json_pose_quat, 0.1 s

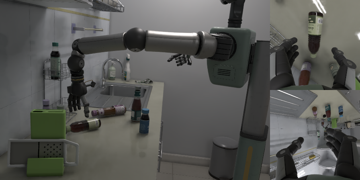R 447 -261 321, 41 79 -45, -88 48 3, 66, tips 0 -42 145, 23 41 146, 0 41 147, -23 42 146. L 630 457 107, -5 -10 -99, -93 36 1, 98, tips 0 59 145, 23 -57 147, 0 -57 147, -23 -57 147. Base. Camera -161 1384 502, 46 -86 -22, -87 -49 6
{"right": {"position": [0.447, -0.261, 0.321], "rotation": [0.441, -0.428, 0.737, 0.280], "gripper": 0.066, "thumb": [0.000, -0.042, 0.145], "index": [0.023, 0.041, 0.146], "middle": [0.000, 0.041, 0.147], "ring": [-0.023, 0.042, 0.146]}, "left": {"position": [0.630, 0.457, 0.107], "rotation": [0.051, 0.566, -0.822, 0.026], "gripper": 0.098, "thumb": [0.000, 0.059, 0.145], "index": [0.023, -0.057, 0.147], "middle": [0.000, -0.057, 0.147], "ring": [-0.023, -0.057, 0.147]}, "base": [0.000, 0.000, 0.000]}

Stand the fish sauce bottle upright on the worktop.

{"right": {"position": [0.446, -0.261, 0.321], "rotation": [0.442, -0.429, 0.737, 0.279], "thumb": [0.000, -0.043, 0.145], "ring": [-0.023, 0.041, 0.146]}, "left": {"position": [0.630, 0.456, 0.104], "thumb": [0.000, 0.057, 0.145], "index": [0.023, -0.056, 0.147], "middle": [0.000, -0.056, 0.147], "ring": [-0.023, -0.056, 0.147]}}
